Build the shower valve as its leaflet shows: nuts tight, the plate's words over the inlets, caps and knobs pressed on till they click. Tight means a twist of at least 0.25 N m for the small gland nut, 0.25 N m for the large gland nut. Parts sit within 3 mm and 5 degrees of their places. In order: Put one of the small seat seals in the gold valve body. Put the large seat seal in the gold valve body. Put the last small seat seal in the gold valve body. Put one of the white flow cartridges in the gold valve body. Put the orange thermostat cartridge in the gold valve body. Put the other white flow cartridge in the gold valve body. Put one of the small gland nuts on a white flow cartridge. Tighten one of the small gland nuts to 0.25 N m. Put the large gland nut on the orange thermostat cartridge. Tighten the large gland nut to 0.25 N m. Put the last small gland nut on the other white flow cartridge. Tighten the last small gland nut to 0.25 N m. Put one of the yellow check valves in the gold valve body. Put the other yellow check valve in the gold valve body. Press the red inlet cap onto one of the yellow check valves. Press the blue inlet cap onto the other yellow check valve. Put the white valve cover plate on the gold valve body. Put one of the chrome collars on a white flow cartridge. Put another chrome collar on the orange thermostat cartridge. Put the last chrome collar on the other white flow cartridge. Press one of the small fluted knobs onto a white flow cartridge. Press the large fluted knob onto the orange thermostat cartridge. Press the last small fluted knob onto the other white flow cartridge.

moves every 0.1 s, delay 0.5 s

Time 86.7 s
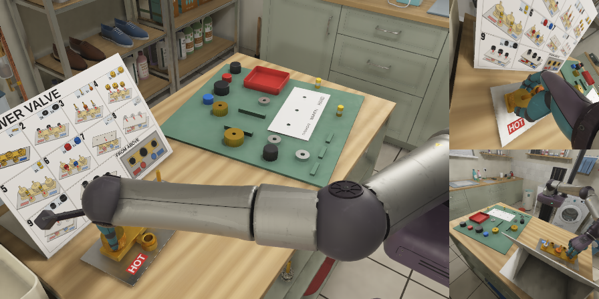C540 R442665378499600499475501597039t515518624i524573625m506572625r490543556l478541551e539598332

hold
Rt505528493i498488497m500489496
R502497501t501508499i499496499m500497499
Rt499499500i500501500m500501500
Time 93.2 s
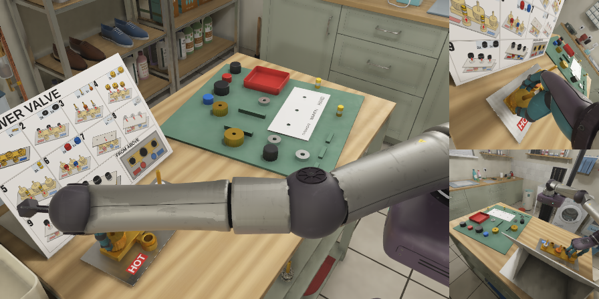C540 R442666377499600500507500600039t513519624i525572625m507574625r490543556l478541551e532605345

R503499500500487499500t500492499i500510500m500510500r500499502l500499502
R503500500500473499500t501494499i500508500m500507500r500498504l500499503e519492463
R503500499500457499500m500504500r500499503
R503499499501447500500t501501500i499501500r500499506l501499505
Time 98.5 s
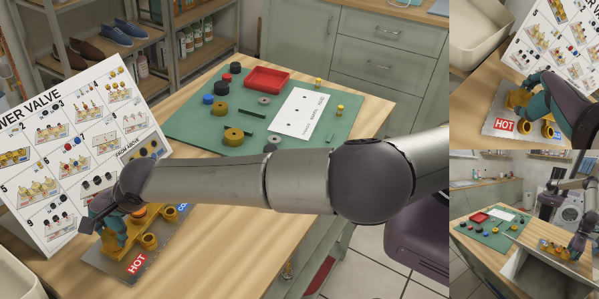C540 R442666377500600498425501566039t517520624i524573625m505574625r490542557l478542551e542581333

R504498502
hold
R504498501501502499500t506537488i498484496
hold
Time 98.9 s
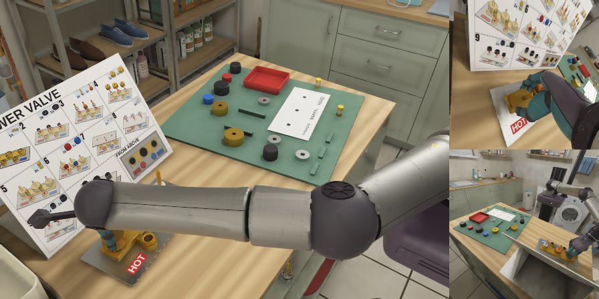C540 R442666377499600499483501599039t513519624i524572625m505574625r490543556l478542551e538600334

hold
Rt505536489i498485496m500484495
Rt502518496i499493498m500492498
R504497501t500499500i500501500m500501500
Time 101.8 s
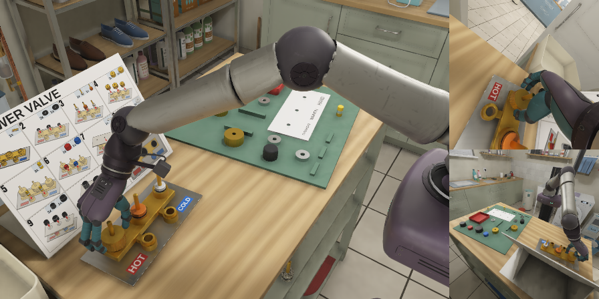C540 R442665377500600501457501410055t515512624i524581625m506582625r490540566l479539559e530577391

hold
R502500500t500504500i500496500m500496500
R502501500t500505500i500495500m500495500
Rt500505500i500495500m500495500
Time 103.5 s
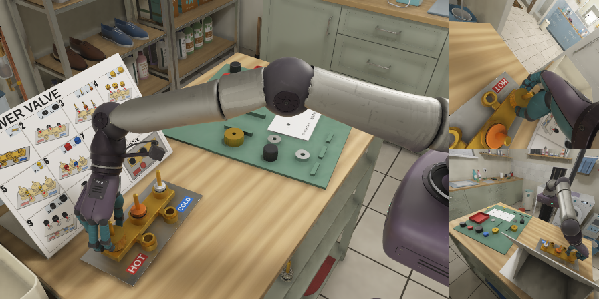C540 R442666378501600499466500406040t515520624i524575625m506574625r490540563l479539557e530579393

R502501502501557500500
R502501502501553500500
R502501502501551500500t503535488r499501498l500501499e510546395
R502501502501549500500
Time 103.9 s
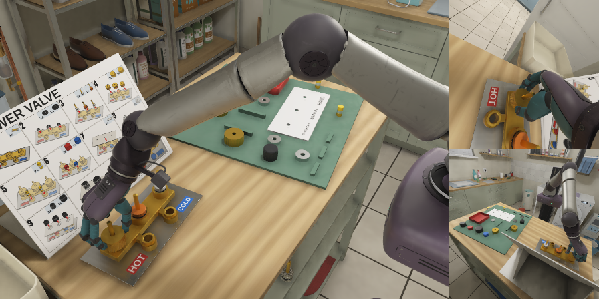C540 R442666377501600500418500442039t515520624i525574625m506574625r490540560l479540554e535565386

R501500501502549500500
R501500501502551500500t500535488r500502499l500501499
R501500501502554499500
R501500501502557499500
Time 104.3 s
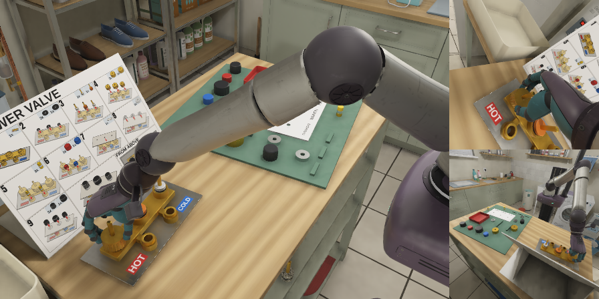C540 R442666378501600499401501515039t517521624i525575625m506574625r491541558l479540552e540566351

R501500501502559499500e479553521
R502500501502555499500
R503500502501548499500
R503500502501533498500
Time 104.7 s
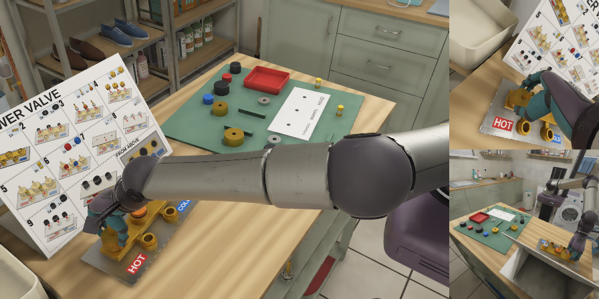C540 R442666378500600498422501562039t517520624i525574625m506573625r490542556l478541551e543583332

Rt505537487
hold
hold
R504500501
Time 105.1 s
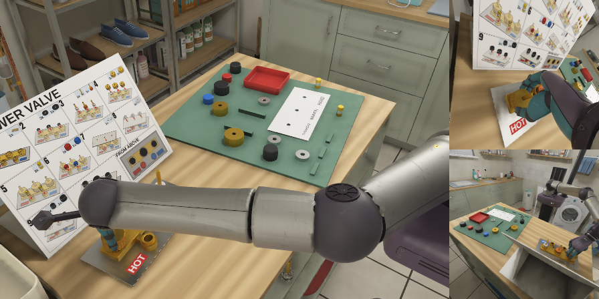C540 R442666377499600499478501598039t514519624i525573625m505573625r490543556l478542551e538602334

hold
hold
Rt505532491i497485497m500486496
R503499501t502514498i499494499m500494499
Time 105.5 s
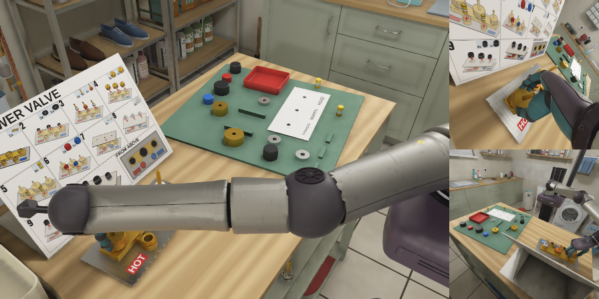C540 R442666377499600500507500600039t513519624i525572625m505573625r490543556l478542551e531606346

Rt500499500i500501500m500501500
R503499501501498499500t499497500i500503500m500503500
R503500500500487500500t499496500i500505500m500505500
R503500500500473500500t500493499i500509500m500509500r500498504l500499503e520492460
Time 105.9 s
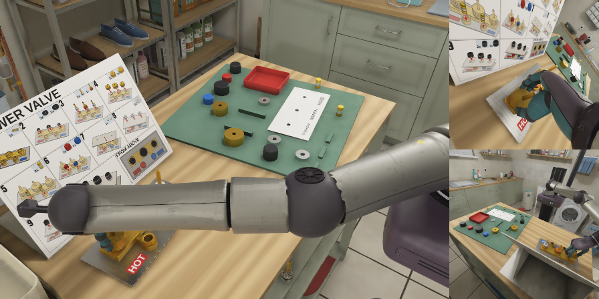C540 R442666378500600499507501600039t514519624i525572625m505573625r490543556l478542551e531605346

R503499499500457500500i500506500m501506500r500499504
R503498499501447500500t501498500r500498507l501498506
R503499500501443500500i499501500
R503500500501443500500t501502501r500500504l500500503e514449493
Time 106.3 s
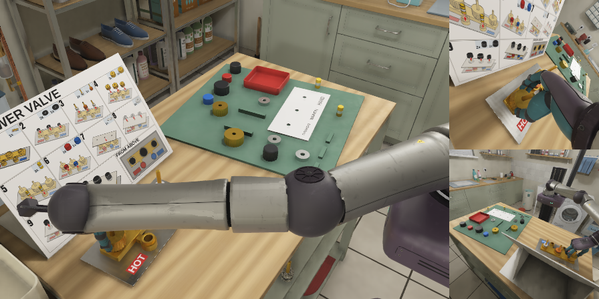C540 R442666378500600500506500600046t514515625i524575625m505575625r490543556l478542551e532605344

R503500501501445501500t501502500r500500502l500500502
R502500500501448501500r500500502l500500502e497435537
R502500500500451501500
R501500499500452501500
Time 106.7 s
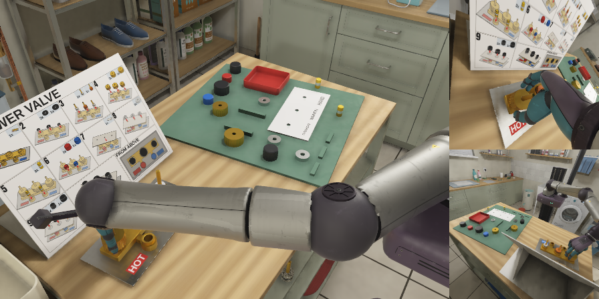C540 R442666378500600499465501594058t514509624i524581625m506582625r490541560l478540554e539599332

R501498498500453501500r500499501
R500496498499449501500e491470595
R499494498499445501500
R498494499499440502500
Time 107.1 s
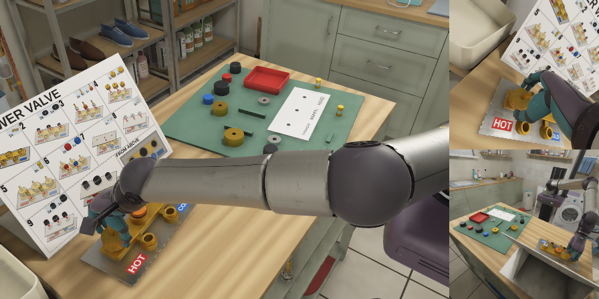C540 R442666378501600499415501553055t515512624i524582625m506582625r490541564l478540558e542580334

R498494500498438502500
R500495501498438501500
R500497502498438500500e481552535
R501498502499443500500
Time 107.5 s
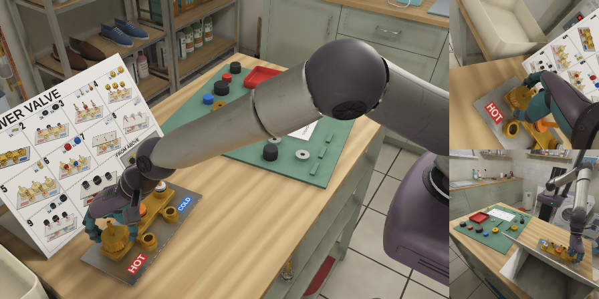C540 R443667378502600501400502499055t515512624i524582625m506582625r490540566l478539559e538562363

R501499502499450500500
R503498502499464500500
R503498502499480500500
R503498502
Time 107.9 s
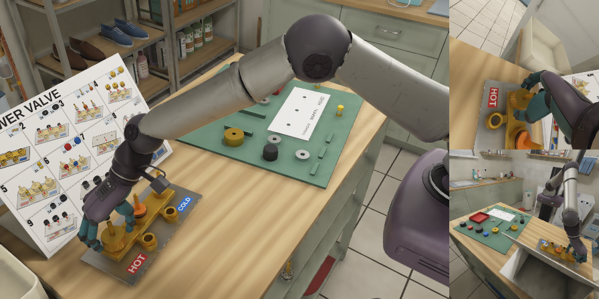C540 R442666377501600501426501433055t515512624i524582625m506582625r490540566l478539559e534567386

hold
hold
Rt500501500i500499500m500499500
R502500500t500505500i500495500m500495500
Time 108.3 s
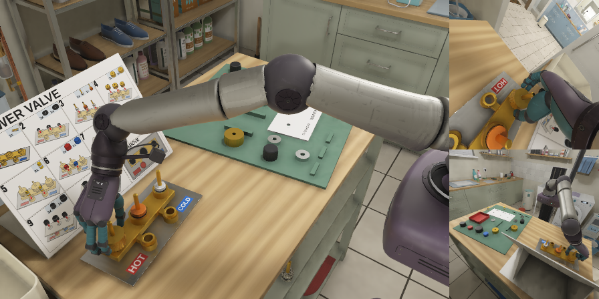C540 R442666377500600501478501403055t515512624i524582625m506582625r490540566l478539559e528587392

hold
R502500500t500505500i500495500m500495500
Rt500504500i500495500m500495500
Rt500504500i501500500m500499500
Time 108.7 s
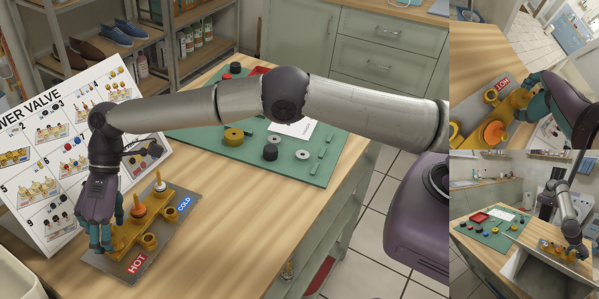C540 R442666378500600500484500401055t515512624i524582625m506582625r490540566l478539559e527590393

Ri500501500
Rt500506499i499496499m500496498
R502499500500502500500t501519496i498487498m500488497r500501498l501500498
R502499499500513500500t503532490i498481496m500482494r500500497
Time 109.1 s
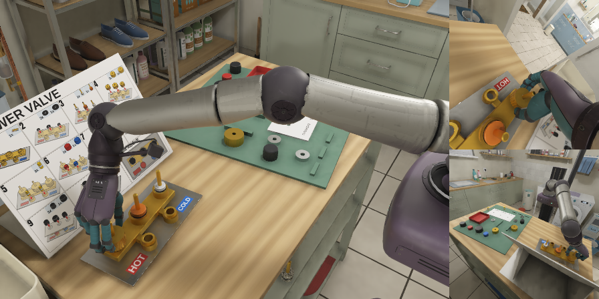C540 R442666378500600500484500401045t515517624i524577625m506577626r490540566l478539559e527591393

R502499500500527500500t503534489i498480496m499481494r500500497l501500497
R502499500500542500500t504535488i498480495m499481494r500500497e516443489
R502499500500553500500t504535488r500500497l500500498
R502499500501559500500r500500497l500500498
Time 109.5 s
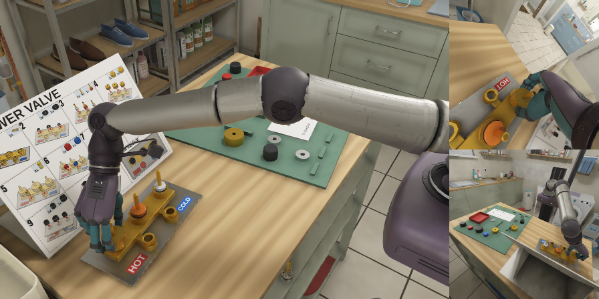C540 R442666378500600500484500401042t515520624i523576625m506576625r490540566l479539559e527590393

R502499501501561500500r500500497l500500498
R502500501501561500500e514470448
R502500501501560500500r500501497l500501498
R502501501501557501500
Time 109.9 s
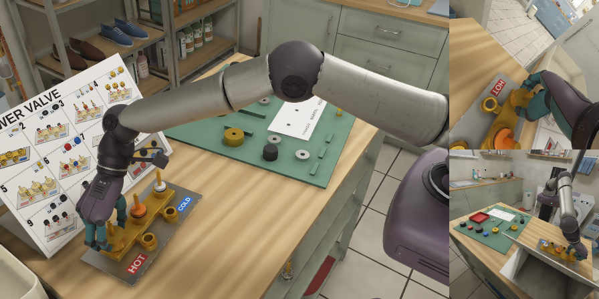C540 R442666378501600500452500412039t515520624i523574625m506574625r490540562l479540556e530579392

R502501502501553501500
R502500502501550500500r499501499l500501499
R502500502501549500500e512565403
R501499501502550500500
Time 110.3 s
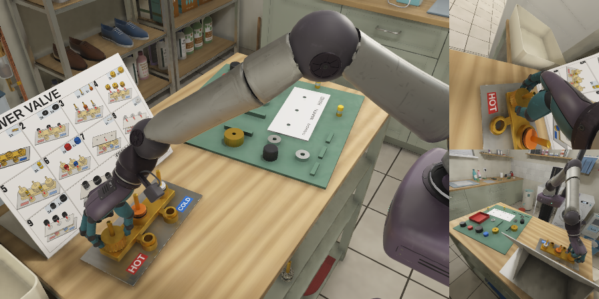C540 R442666378501600499406501467039t515520624i523575625m506574625r490540559l479540554e536563381

R501499500502552500500t501535488m500483495r500501499l500501499
R501499500502554499500
R501499500502557499500
R501499501502559499500
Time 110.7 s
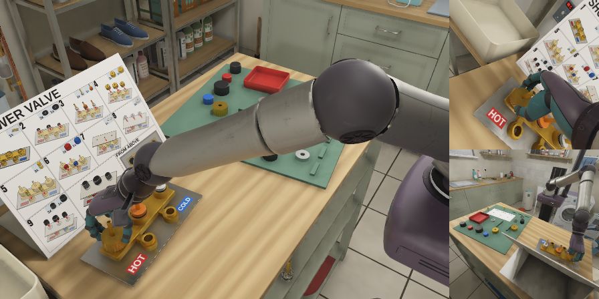C540 R442666378501600498404501530039t517520624i524575625m506574625r490541557l478541552e540566351

R501499501502555499500
R502499502501548499500
R503499502501532499500i498483496r500501500
R503499502501517499500
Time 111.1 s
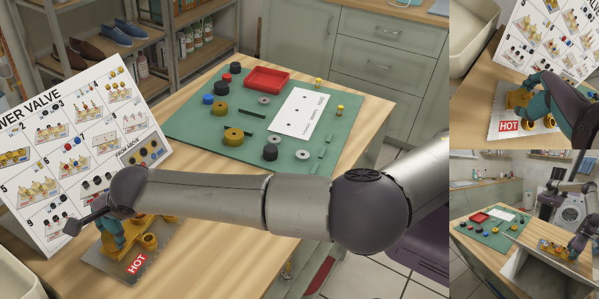C540 R442666377500600498447502585039t516519624i524574625m506573625r490542556l478542551e542595329

hold
hold
hold
R503498501t505532490i499485496m500486495
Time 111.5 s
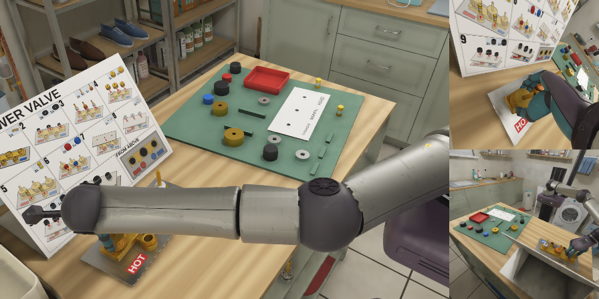C540 R442666377499600499502501600040t513519624i523573625m506573625r490542556l478542551e533605343

Rt502514498i499494499m500494499
Rt500499500i500501500m500501500
R502498501500498499500t500498500i499503500m500503500
R502498501500486500500t500497500i500505500m500505500
R502499500500471500500t501493499i500509500m500509500r500498503l501498502e521492459
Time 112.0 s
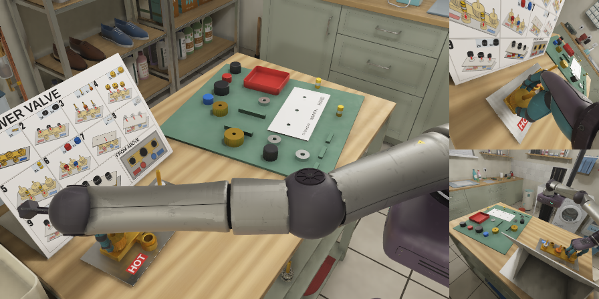C540 R442666377500600500507501600040t513519624i524573625m506573625r490543556l478542551e532606345

R503499499500454500500i500506500m500506500r500497504l500499502
R503498499501444500500t502497500i500503500r500498506l500499504
R503498501501441501500t501501500l500499503
R503500501501442501500l501498504e512440500
R503501501501445501500t500502500r500500502l501498503
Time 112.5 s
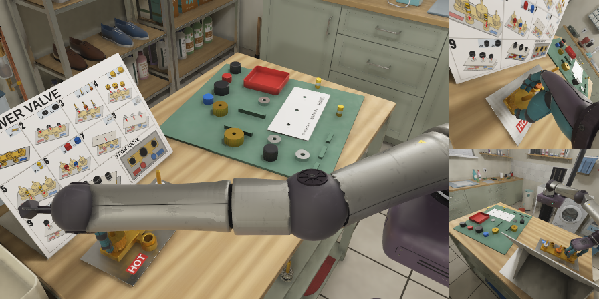C540 R442666378500600499493501600051t513513624i523578625m506579625r490542557l478542551e534604340

R503501499501447500500r500500502l501499504
R503500499501449501500r500500502l500500502
R502498498500449501500r500500502
R500496498499449501500r500500502l500500501
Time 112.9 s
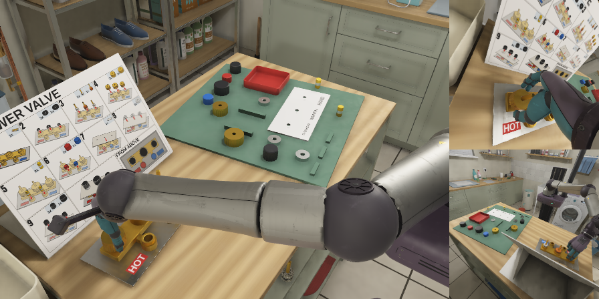C540 R442666378501600499433501574057t515511624i523582625m506582625r490540562l478540556e542590330

R499495498499446501500
R498494498499442502500
R499494500498441502500
R499494501498446502500
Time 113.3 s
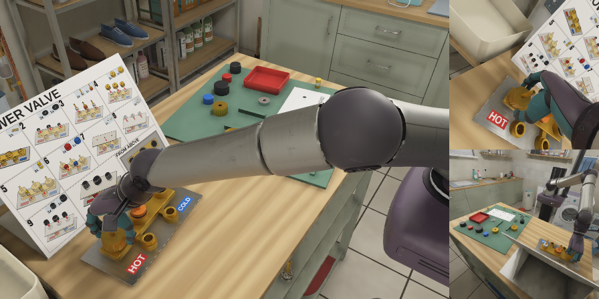C540 R443667378502600500404502529056t515512624i523582625m506582625r490540565l479539559e540571343

R500496502498458501500
R501497502499475501500
hold
hold
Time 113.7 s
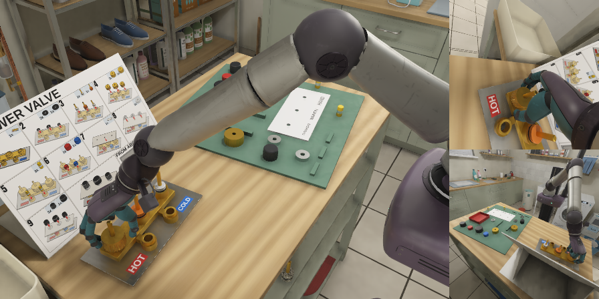C540 R443667377501600501410502457056t515512624i523582625m506582625r490540566l479539560e536562384

hold
R501499500
hold
hold
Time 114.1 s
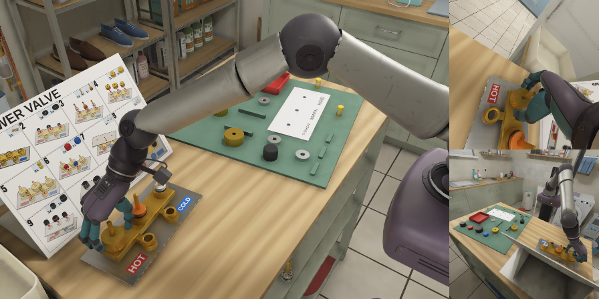C540 R442666378500600501432501427056t515512624i523582625m506582625r490540566l479539560e534569393

R501499499
hold
hold
R501499500
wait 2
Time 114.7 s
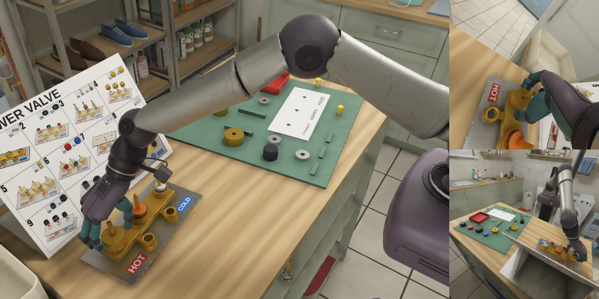C540 R442666378500600500432500426056t515512624i523582625m506582625r490540566l479539560e534569394

Rt500505500i500495500m500495500
R501500501
Rt500505500i500495500m500495500
Rt500504500i500495500m500495500
Rt500504500m500495500
R502499500t500499500i500501500m500498500
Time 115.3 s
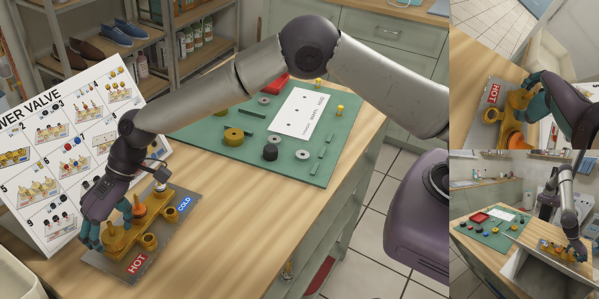C540 R442666378500600500432500426055t515512624i523581625m506582625r490540566l479539560e534569394

Rt501512498i500494499m500494498r500500499l500501499
R502499501500502500500t502526494i499487498m500488496r500500497l501500497
R502499501499513500500t503536489i498481496m499483494
R502499500500526500500m499483494r500500497l501500497e506483482
R502499500500542500500t504536488i498481495m499480493r500500497l501500497
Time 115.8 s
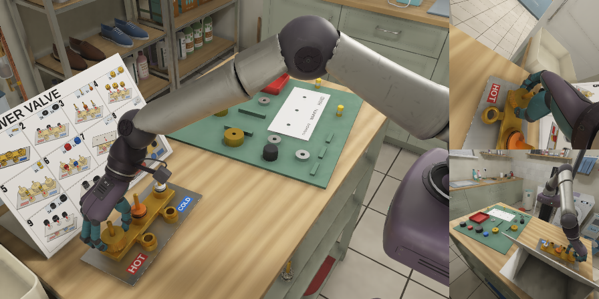C540 R442666378500600500432500426044t515517624i524576625m506575626r490540566l479539560e534569394

R502500500501551500500r500500497
R502500500501554500500r500500497l500500498
R502500501501553500500r500500497l500500498
R502501501501552500500
R502500502501551500500r500501498l500501498e509543390
